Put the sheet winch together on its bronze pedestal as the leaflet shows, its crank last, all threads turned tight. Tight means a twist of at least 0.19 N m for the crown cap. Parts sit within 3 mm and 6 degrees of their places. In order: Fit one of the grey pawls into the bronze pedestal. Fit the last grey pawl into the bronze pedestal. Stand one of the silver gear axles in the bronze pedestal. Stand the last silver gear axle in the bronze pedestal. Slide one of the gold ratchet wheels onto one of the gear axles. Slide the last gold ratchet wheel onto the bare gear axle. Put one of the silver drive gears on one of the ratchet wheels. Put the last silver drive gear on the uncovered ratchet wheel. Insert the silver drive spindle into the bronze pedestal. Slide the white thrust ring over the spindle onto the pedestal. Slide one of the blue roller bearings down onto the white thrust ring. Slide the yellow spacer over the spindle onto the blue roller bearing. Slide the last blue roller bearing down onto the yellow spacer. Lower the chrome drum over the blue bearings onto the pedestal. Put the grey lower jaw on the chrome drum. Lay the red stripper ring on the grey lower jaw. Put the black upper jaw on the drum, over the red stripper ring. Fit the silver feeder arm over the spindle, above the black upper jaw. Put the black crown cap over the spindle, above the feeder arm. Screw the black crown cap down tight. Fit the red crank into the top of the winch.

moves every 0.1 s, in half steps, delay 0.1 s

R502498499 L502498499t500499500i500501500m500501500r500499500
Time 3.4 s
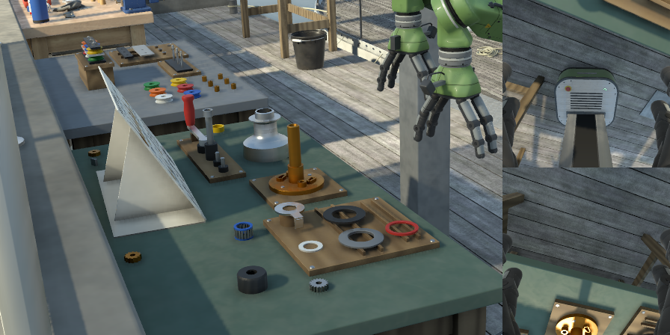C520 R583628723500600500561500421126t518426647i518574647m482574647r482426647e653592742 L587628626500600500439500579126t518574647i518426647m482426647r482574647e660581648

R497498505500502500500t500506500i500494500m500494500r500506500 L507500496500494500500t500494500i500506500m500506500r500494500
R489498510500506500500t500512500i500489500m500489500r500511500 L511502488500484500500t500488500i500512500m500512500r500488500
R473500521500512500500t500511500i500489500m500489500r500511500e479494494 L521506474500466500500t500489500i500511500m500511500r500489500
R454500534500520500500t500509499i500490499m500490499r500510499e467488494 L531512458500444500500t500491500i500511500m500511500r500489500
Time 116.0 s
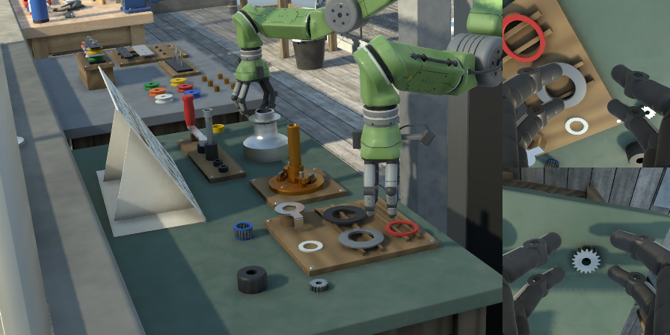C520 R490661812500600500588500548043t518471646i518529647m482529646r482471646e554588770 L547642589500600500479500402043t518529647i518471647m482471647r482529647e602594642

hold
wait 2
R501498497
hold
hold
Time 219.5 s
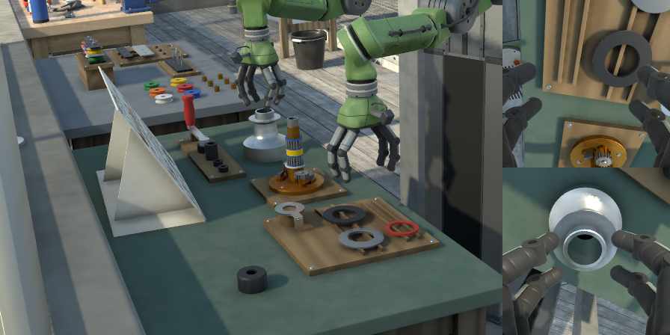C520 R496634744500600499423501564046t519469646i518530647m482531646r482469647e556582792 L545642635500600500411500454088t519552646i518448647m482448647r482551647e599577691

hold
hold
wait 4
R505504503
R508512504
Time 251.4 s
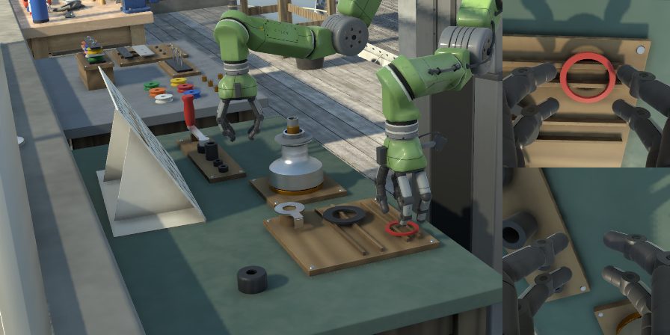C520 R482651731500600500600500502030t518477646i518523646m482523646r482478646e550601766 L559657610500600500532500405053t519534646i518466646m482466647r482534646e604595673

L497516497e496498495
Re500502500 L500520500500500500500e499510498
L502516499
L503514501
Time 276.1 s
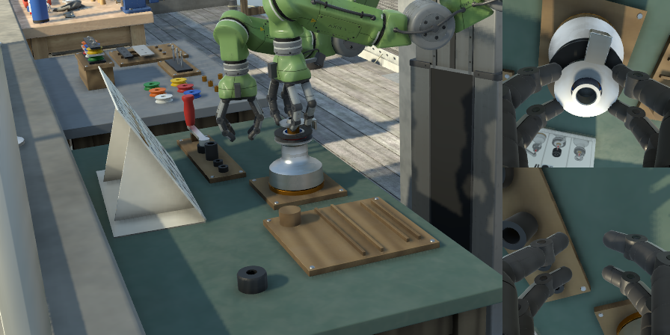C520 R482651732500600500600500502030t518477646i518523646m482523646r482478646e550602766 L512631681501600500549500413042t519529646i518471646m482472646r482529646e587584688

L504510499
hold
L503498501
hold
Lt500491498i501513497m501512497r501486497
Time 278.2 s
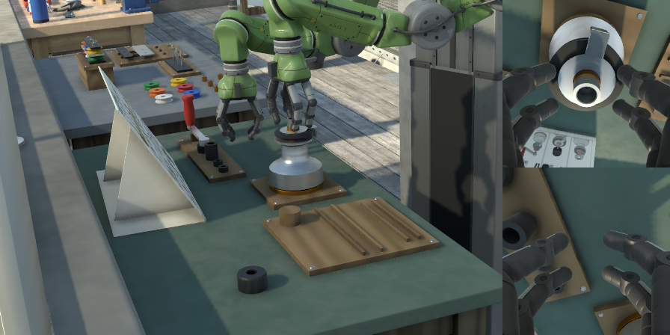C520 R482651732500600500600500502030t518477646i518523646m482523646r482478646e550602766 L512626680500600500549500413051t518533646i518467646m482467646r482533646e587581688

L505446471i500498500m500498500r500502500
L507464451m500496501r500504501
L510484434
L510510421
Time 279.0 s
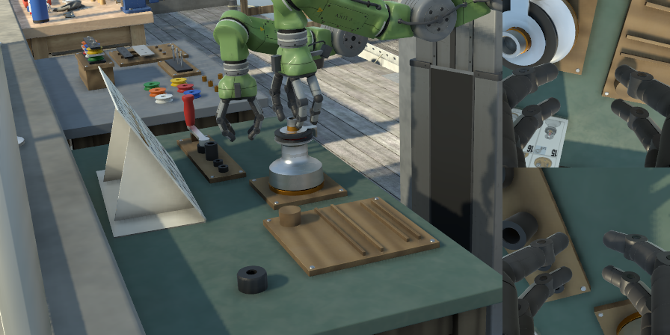C520 R482651731500600500600500502030t518477646i518523646m482523646r482478646e550602766 L515625655501600501549500413050t518533646i518467646m482467647r482533647e585581679

L511598417499500503500
L512590427
L509572438
L507550458
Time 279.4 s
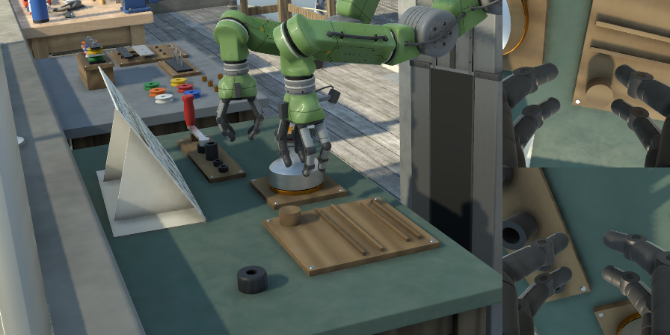C520 R482651731500600500600500502030t518477646i518523646m482523646r482478646e550603766 L516644638501600501549501413050t518533646i518467646m482467647r482533647e584586673

L505532475
L503514491
hold
L501498502
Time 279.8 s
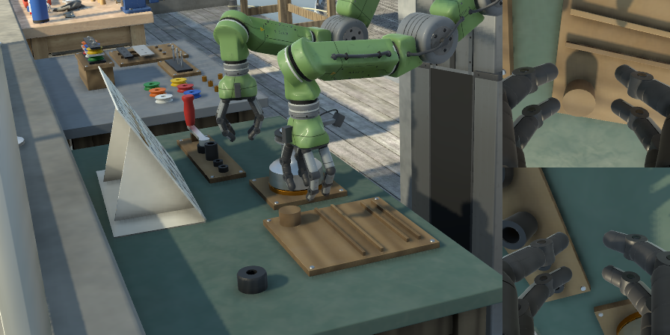C520 R482651731500600500600500502030t518477646i518523646m482523646r482478646e550603766 L517650633500600501549500413050t518533646i518467646m482467647r482533647e584588672

hold
hold
hold
B503501500
B511505500
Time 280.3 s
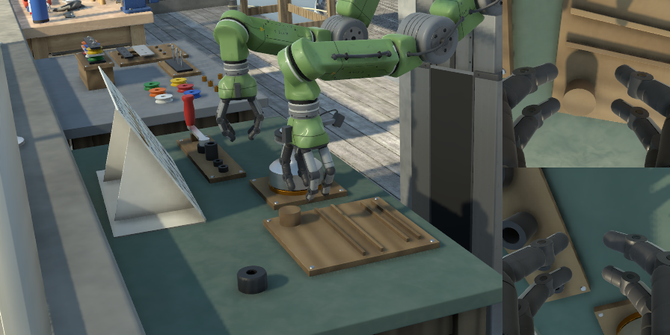C520 R482651731500600500600500502030t518477646i518523646m482523646r482478646e550603765 L517650633500600500549500413050t518533646i518467646m482467647r482533647e583588671

B523510500
B535516500
B544520499
B549522499
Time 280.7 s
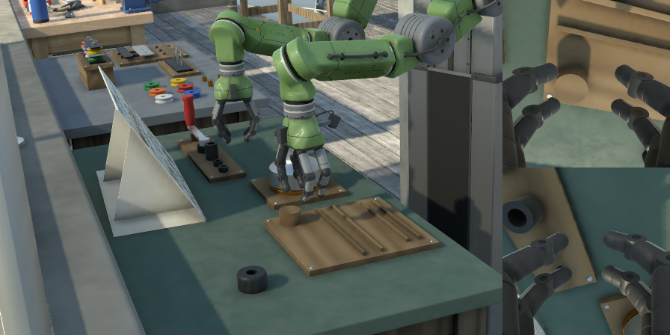C520 R477650722500600499600500502030t518477646i518523646m482523646r482478646e543603753 L512649624499600500549500413050t518533646i518467646m482467647r482533647e577588659

B551522500
B548521500
B541518500
B532514499
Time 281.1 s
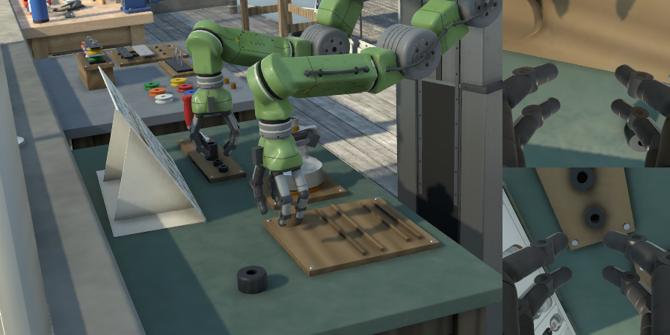C520 R466651701500600501600500502030t518477646i518523646m482523646r482478646e533603734 L500650602500600501548501413050t518533646i518467646m482467647r482533647e567588640

B521509500
B509504500
hold
hold
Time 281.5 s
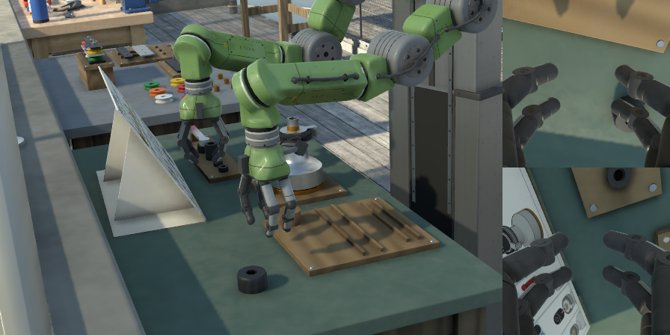C520 R462651694500600500600500502030t518477646i518523646m482523646r482478646e531603729 L496650595500600501548501413050t518533646i518467646m482467647r482533647e564588635

hold
hold
hold
hold
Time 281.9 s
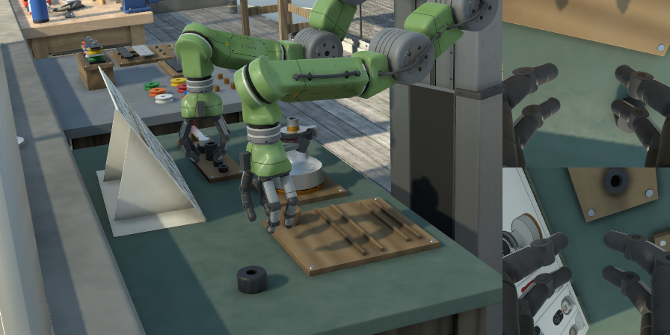C520 R462651695500600500600500502030t518477646i518523646m482523646r482478646e530603729 L497650597500600500548500412050t518533646i518467646m482467647r482533647e564588635

hold
hold
hold
hold
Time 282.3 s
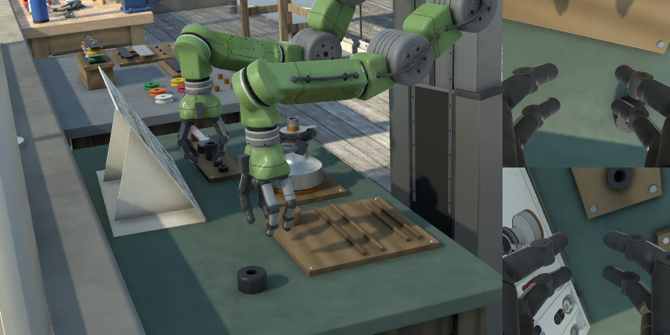C520 R462651694500600500600500502030t518477646i518523646m482523646r482478646e530603729 L497650596500600500548500413050t518533646i518467646m482467647r482533647e564588635

L499492492500502500500
L496484480
L490480463500506500500
L488484449500510500500
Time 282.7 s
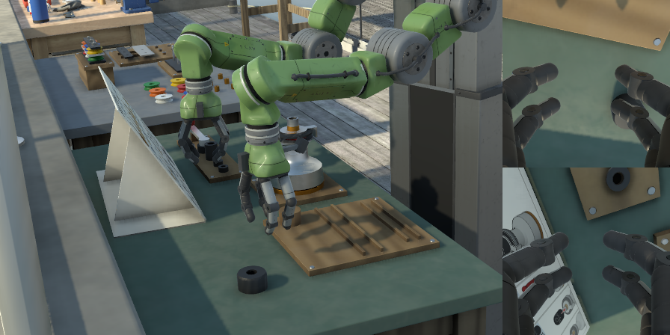C520 R462651695500600500600500502030t518477646i518523646m482523646r482478646e530603729 L496648593500600500547500412050t518533646i518467646m482467647r482533647e561586632

L484496432500512500500
L481512422500514500500
L482530426498514501500
L484540438498512501500
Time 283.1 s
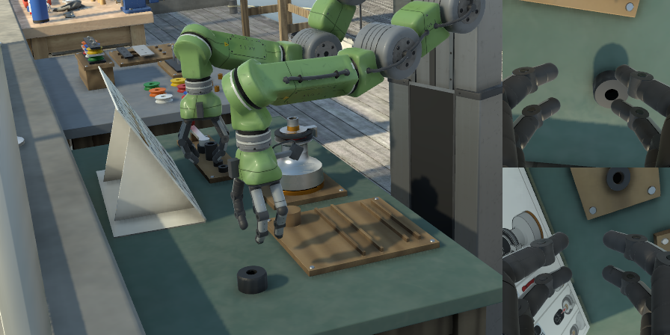C520 R462651695500600500600500502030t518477646i518523646m482523646r482478646e530603729 L492649579500600501539501408050t518533646i518467646m482467647r482533647e553581622

L490536457
L496522474499504503500
L501510489
hold
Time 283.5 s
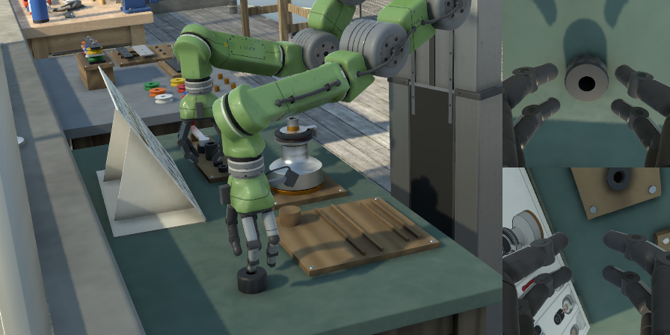C520 R462651695500600500600500502030t518477646i518523646m482523646r482478646e530603729 L489655571500600501534501406050t518533646i518467646m482467647r482533647e550579617

hold
L501500502
hold
hold
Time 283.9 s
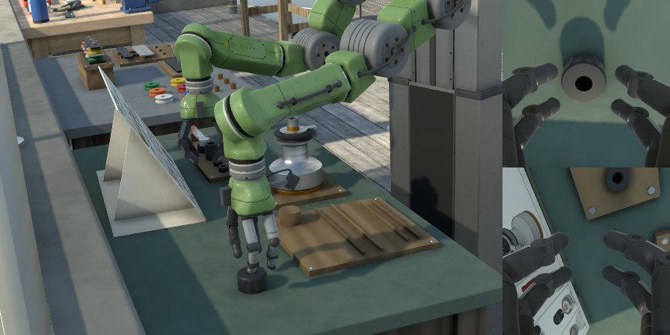C520 R462651695500600500600500502030t518477646i518523646m482523646r482478646e530603729 L489655571500600500534500406050t518533646i518467646m482467647r482533647e549579617

L496504501
L492510502
L492512502
L498512501
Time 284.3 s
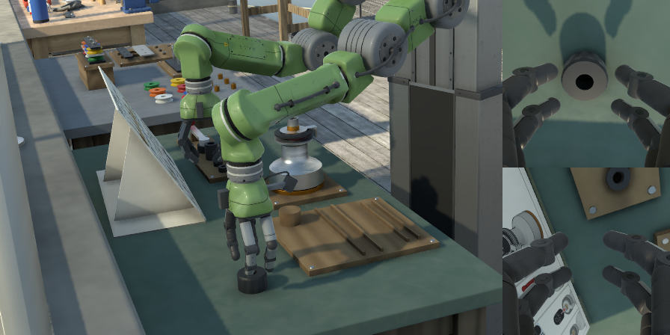C520 R462651695500600500600500502030t518477646i518523646m482523646r482478646e530603729 L488657571500600500534500406050t518533646i518467646m482467647r482533647e548578617

L501518502
L503526501
L503526501
L503522501
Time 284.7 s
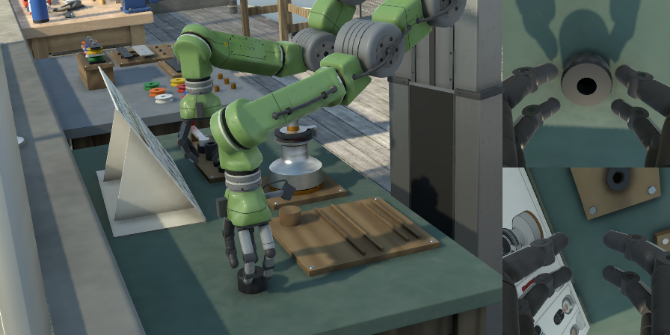C520 R462651695500600500600500502030t518477646i518523646m482523646r482478646e530603729 L488662571500600500534500406050t518533646i518467646m482467647r482533647e547578616

L503514501
L503504501
L503498501498500501500
Lt500497500i500502500m500503500r500497500
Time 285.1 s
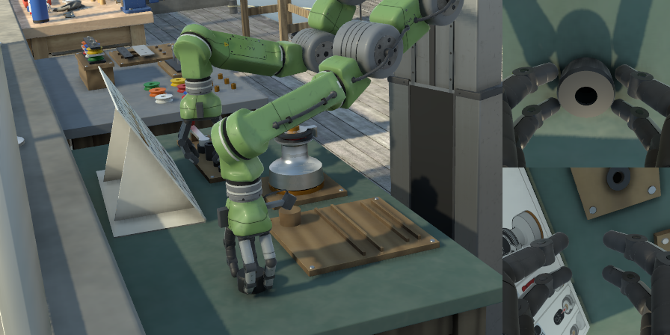C520 R462651695500600500600500502030t518477646i518523646m482523646r482478646e530603729 L488664571500600500534500406050t518533646i518467646m482467647r482533647e547579616

Lt500492500i500508500m500508500r500491500
Lt500499500i500502500m500502500r500497500
Lt500494499i500509499m500509498r500491498
Lt500489497i500516496m500517495r500484495
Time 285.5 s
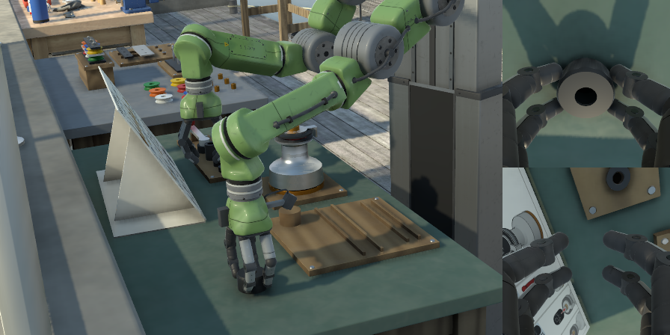C520 R462651695500600500600500502030t518477646i518523646m482523646r482478646e530603729 L488664571500600500534500406042t518529646i518471646m482471647r482528647e547579616

Lt500485496i500521494m500521494r500479494
Lr500482494
hold
Lm500517495
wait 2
L501492502
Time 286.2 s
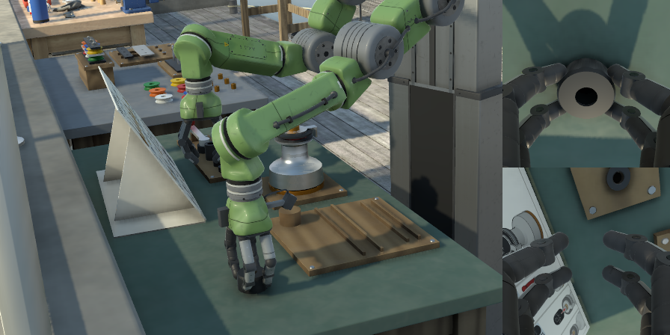C520 R462651695500600500600500502030t518477646i518523646m482523646r482478646e530603729 L488664571500600500534500406034t519525646i518475646m482475646r482524646e547579616

L499486504500502500500
L495474516500504500500
L489466531500506500500
L478452554500512500500
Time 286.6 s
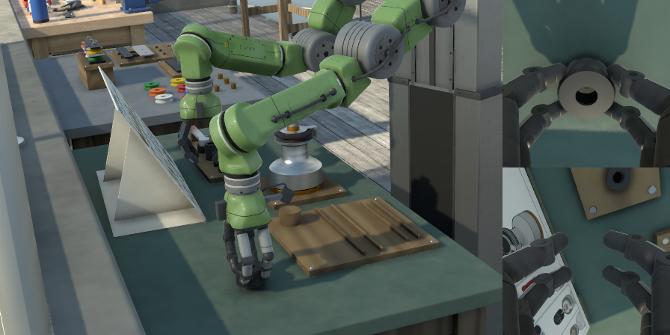C520 R462651695500600500600500502030t518477646i518523646m482523646r482478646e530603729 L486660574500600500532500405033t519525646i518475646m482476646r482524646e548580618

L469444573500516500500
L460442591500520500500
L455444599501522497500
L458454591501522497500
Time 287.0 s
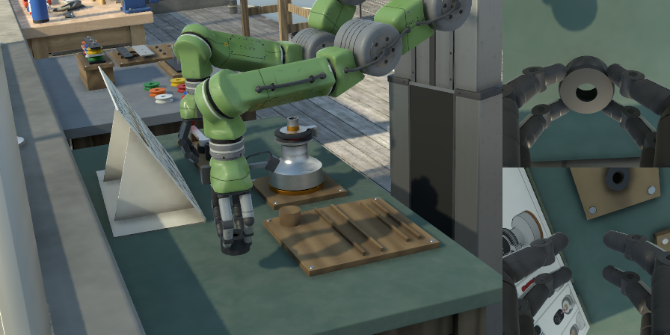C520 R462651695500600500600500502030t518477646i518523646m482523646r482478646e530603729 L478649591500600499519499402033t519525646i518475646m482477645r482524646e547579627

L465464574502518499500
L479476551500512500500
L489484531501506502500
L496494514
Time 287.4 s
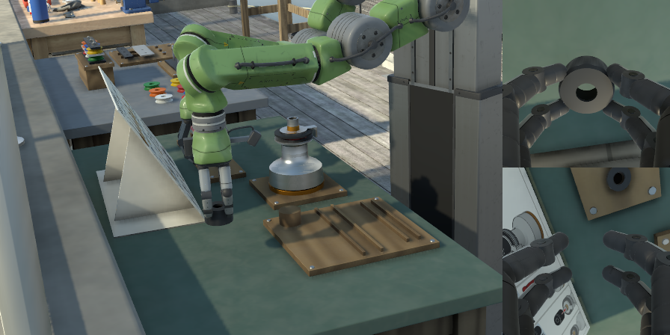C520 R462651695500600500600500502030t518477646i518523646m482523646r482478646e530603729 L473643603500600499510499400033t519525646i518475646m482477645r482524646e545578633

L501498504502502499500
hold
hold
hold
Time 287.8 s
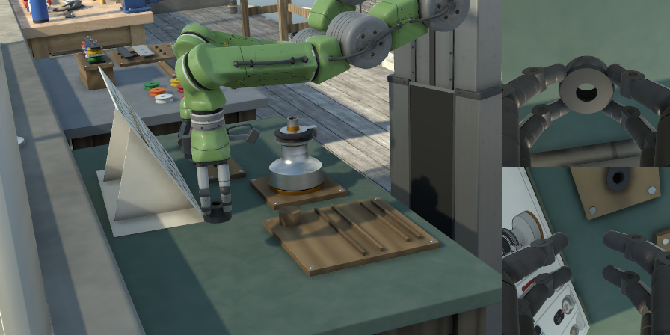C520 R462651695500600500600500502030t518477646i518523646m482523646r482478646e530603729 L473643603500600500509500400033t519525646i518475646m482477645r482524646e544578633

B494500500
B482499500
B469498500
Li501518494m501515495r501483495 B457497500
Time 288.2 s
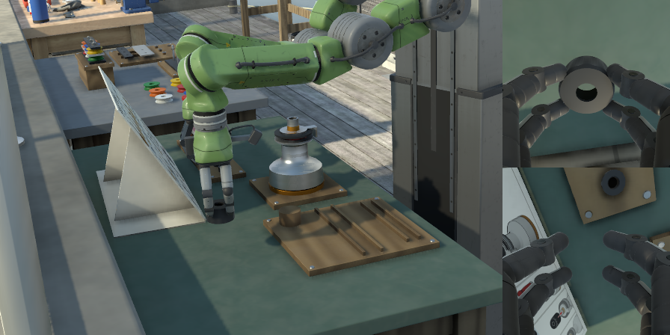C520 R466651698501600501600499502030t518477646i518523646m482523646r482478646e535603733 L476644606501600500509500400033t519525646i518475646m482477645r482524646e549578637

B447496499
B440495499
L503496503 B435495499
Li501518494m501515495r501483495 B434495500
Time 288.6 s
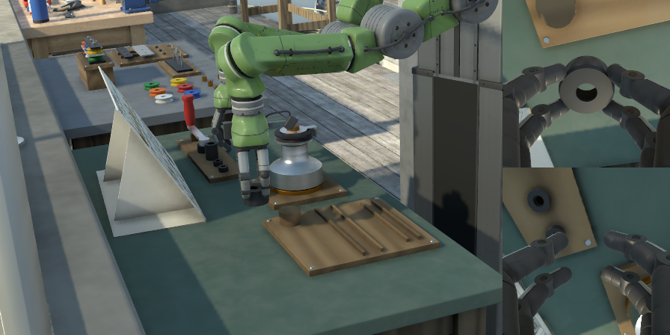C520 R486650716500600500600500502030t518477646i518523646m482523646r482478646e553603750 L496643624500600500508500400033t519525646i518475646m482477645r482524646e567578653

Li501518494m501515495r501483495 B435495500
Li501518494m501515495r501483495 B438496500
Li501518494m501515495r501483495 B445496499
Li501518494m501515495r501483495 B452497499
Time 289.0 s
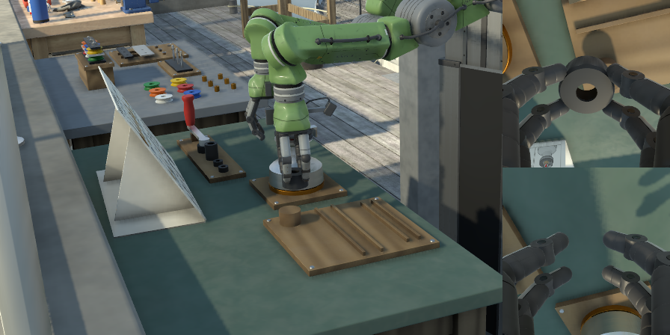C520 R505651733500600500600500502030t518477646i518523646m482523646r482478646e572603767 L515643642500600500508500400033t519525646i518475646m482477645r482524646e586578670

Li502518494m502515495r502483495 B463497500
Li502518494m502515495r502483495 B475498500
Li502518494m502515495r502483495 B489499500
Li502518494m502515495r502483495
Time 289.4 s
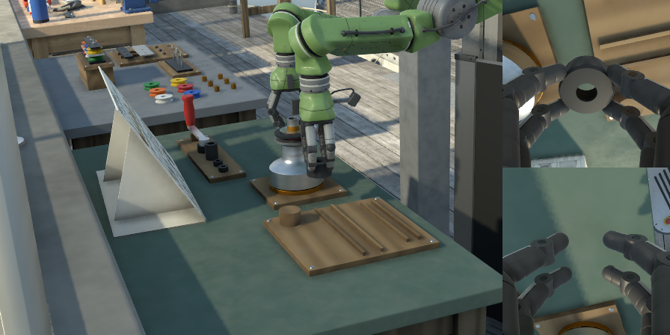C520 R514650741499600500600501502030t518477646i518523646m482523646r482478646e581603774 L524642650500600499508499400033t519525646i518475646m482477645r482524646e594578678

Li502518494m502515495r502483495
Li502518494m502515495r502483495
Li502518494m502515495r502483495
Li502518494m502515495r502483495
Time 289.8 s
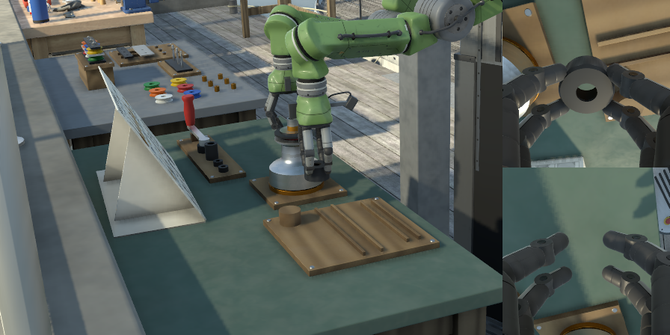C520 R512651740500600500600500502030t518477646i518523646m482523646r482478646e581603774 L522644648501600500508500400033t519525646i518475646m482477645r482524646e594578678

Li502518494m502515495r502483495
Li502518494m502515495r502483495
Li502518494m502515495r502483494
Li502518494m502515495r502483494
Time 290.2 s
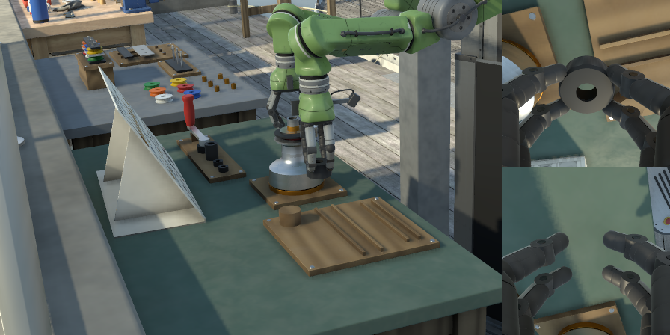C520 R513651741500600500600500502030t518477646i518523646m482523646r482478646e581603774 L523643649500600500508500400033t519525646i518475646m482477645r482524646e595578678

Li502518494m502515495r502483495
L504494505500496500500i502518494m502515495r502484495
L509486514500488500500i502518494m502515495r502484495
L513472525500476500500t498488496i502518494m502515496r502483495
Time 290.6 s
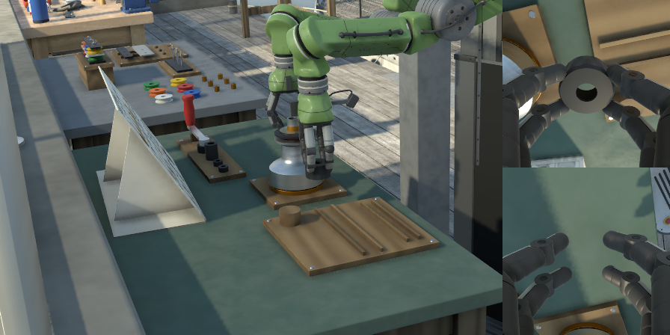C520 R513651740500600500600500502030t518477646i518523646m482523646r482478646e581603774 L523642650501600500512500401033t519525646i518475646m482477645r482524646e595578679

L518456542500458500500i502518494m502515496r502483495
L517436560500438500500i502518494m502515495r502483495
L514420573500418500500i502518494m502516495r502484495
L500414578500404500500i502518494m503516495r503484495
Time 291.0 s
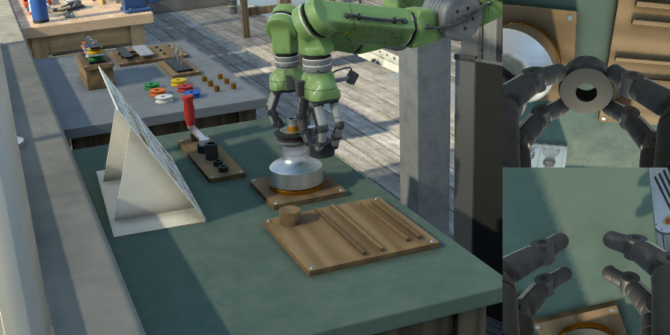C520 R513651740500600500600500502030t518477646i518523646m482523646r482478646e581603774 L526630661500600500551500414033t519525646i518475646m482476646r482524646e599578684

L480422574502398499500i503518494m503516495r503484495
L459438566502400499500i503518494m503516495r503484495
L442458553502408499500i503518494m503516495r503484495
L440480541502420499500i503518494m503516495r503484495
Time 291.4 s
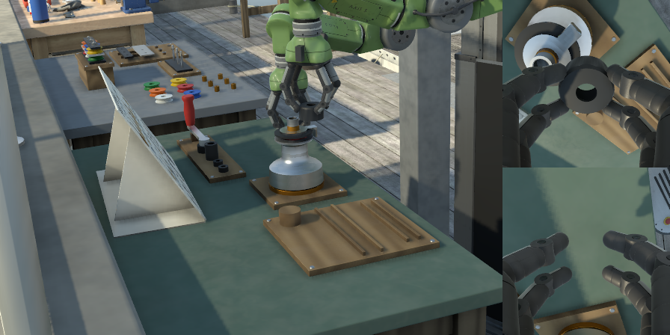C520 R513651740500600500600500502030t518477646i518523646m482523646r482478646e581603774 L519617675500600500595500468033t519525646i518475646m482476646r482524646e592574689

L450500527500438500500i503518494m503516495r503483495
L468514517500460500500i503518494m503516495r503483495
L486518509501480502500i503518494m503516495r503483495
L499514503501492502500i503518494m503516495r503483494
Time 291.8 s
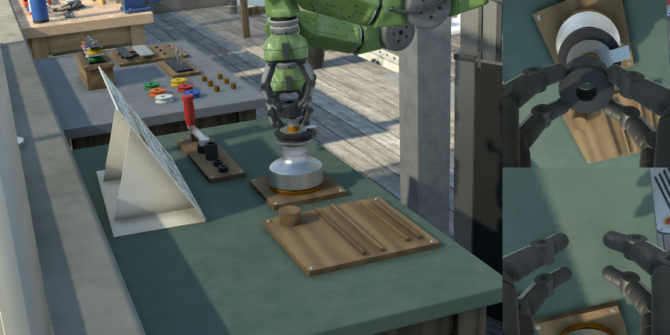C520 R513651740500600500600500502030t518477646i518523646m482523646r482478646e581603774 L510619679501600500600499500033t519525646i518476646m482476646r482524646e585573690

L504508499i503518494m503516495r503483494
Li503518494m503516495r503483494
Li503518494m503516495r503483495
Li503518494m503516495r503483495
L504498499501494502500i503518494m503516495r503483495
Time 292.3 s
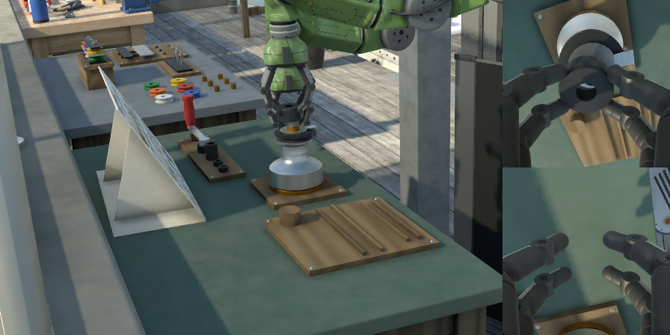C520 R513651740500600500600500502030t518477646i518523646m482523646r482478646e581603774 L510621679500600500600500501033t519525646i518476646m482476646r482524646e585574690

L508500498501482502500i503518494m503516495r503483494
L511502496500470500500i503518494m503516495r503483494
L512504498500466500500i503518494m503516495r503483494
L512504498500470500500i503518494m503516495r503483495
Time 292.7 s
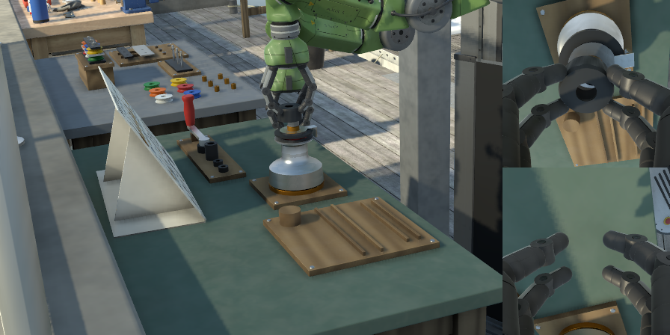C520 R513651741500600500600500502030t518477646i518523646m482523646r482478646e581603774 L511621679500600500599500515033t519524646i518475646m482476646r482524646e586576690

L508506499i503518494m503516495r503484495
L506510498499494498500i503518494m503516495r503484495
L504518499i503518494m503516495r503484495
L504528501i503518494m503516495r503484495
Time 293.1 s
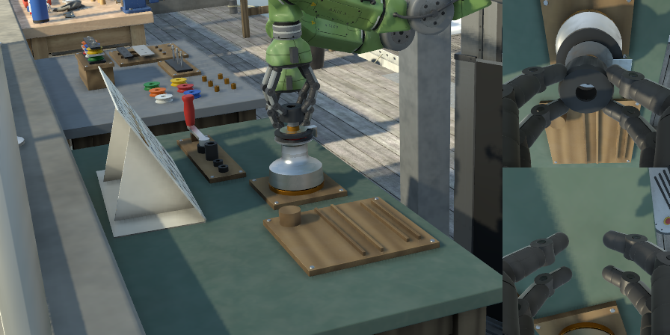C520 R513651741500600500600500502030t518477646i518523646m482523646r482478646e581603774 L512621679500600500596500526033t519524646i518475646m482476646r482524646e586576690

L506538500i503518494m503516495r503484495
L506544500t500489497i500517495m500517494r500483495
hold
hold
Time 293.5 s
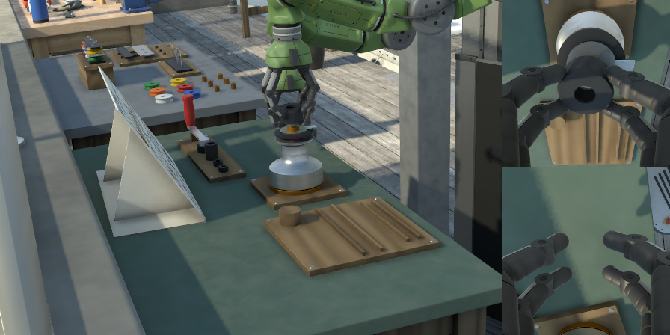C520 R513650741500600500600500502030t518477646i518523646m482523646r482478646e581603774 L512622678499600500596501526033t519523645i518475645m482475646r482523645e586577689

hold
L507524502
L507514502
L504498501
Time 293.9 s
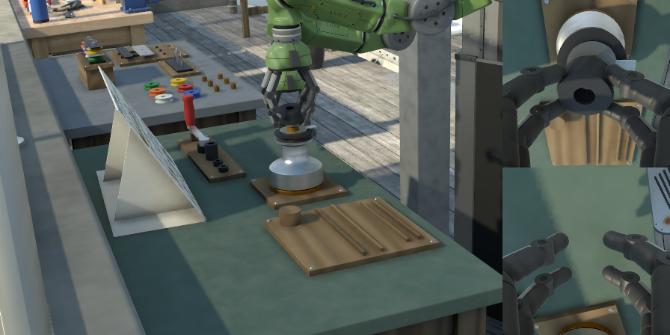C520 R513651741500600500600500502030t518477646i518523646m482523646r482478646e581603774 L512622678499600500596501526033t519523645i518475645m482475646r482523645e586577689

L502482499
L502472499
L503468501
L505480503
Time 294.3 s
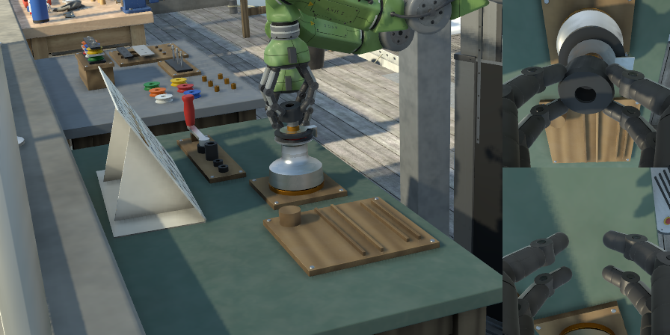C520 R512651740500600500600500502030t518477646i518523646m482523646r482478646e581603774 L511619678500600500596500526033t519524646i518475645m482476646r482524645e585575690

L504490501
hold
hold
hold
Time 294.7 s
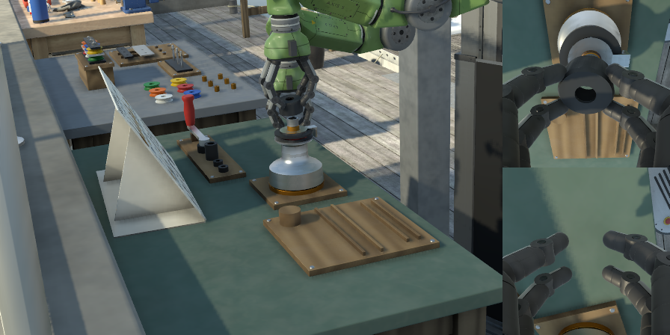C520 R513651741500600500600500502030t518477646i518523646m482523646r482478646e581603774 L511617678500600500597500526033t519524646i518475645m482476646r482524645e585574690

L503502503497500503500
L506504506493500504500
L509508510489500506500
L508508510485500507500
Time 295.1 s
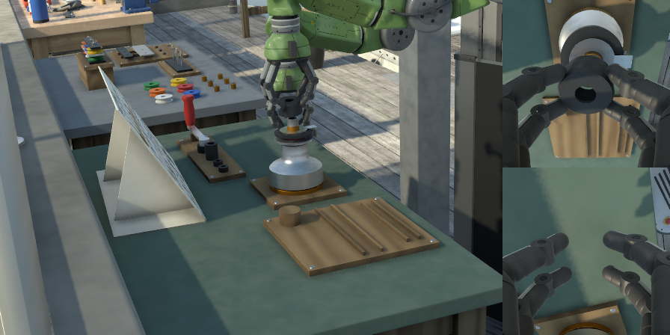C520 R513651740500600500600500502030t518477646i518523646m482523646r482478646e581603774 L512618679498600497597502526033t519524646i518475645m482476646r482524645e587576691

L508510510487500504500
L506506506489500504500
hold
L503500501
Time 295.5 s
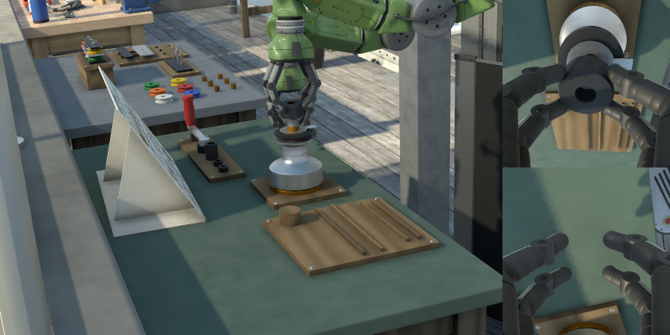C520 R513651741500600500600500502030t518477646i518523646m482523646r482478646e581603774 L512620680495599488596508525033t519524646i518475645m482476646r482524645e590580694

hold
hold
L504500499500510500500m500516495
L504504501500518500500
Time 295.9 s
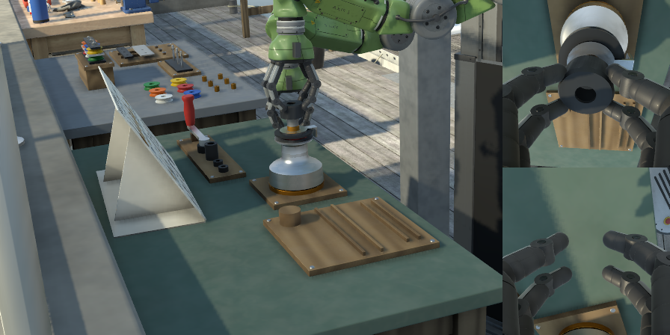C520 R513651740500600500600500502030t518477646i518523646m482523646r482478646e581603774 L512620680495599488596508525033t519524646i518475645m482476646r482524645e590580694

L504508501
L504512501
L504516499
L504518499
